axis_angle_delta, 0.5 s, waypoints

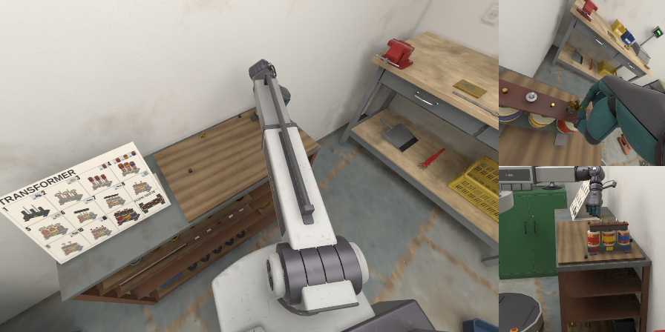R 734 -229 176, 2 5 -100, -4 -100 -5, 0, tips 17 40 103, 20 52 102, 7 33 70, -8 28 64, -17 31 56. Base. Camera 22 148 837, 54 -18 -82, -32 -95 0

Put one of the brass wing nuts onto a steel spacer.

position: 0.0 -0.1 -0.9; rotation: 0.90 0.42 0.05 0.7; thumb: 0.2 0.9 -0.5; index: 0.2 -0.7 -0.5; middle: 0.0 0.0 0.1; ring: 0.0 0.0 -0.1; little: 0.0 0.0 0.0
base: 0.0 0.0 0.0
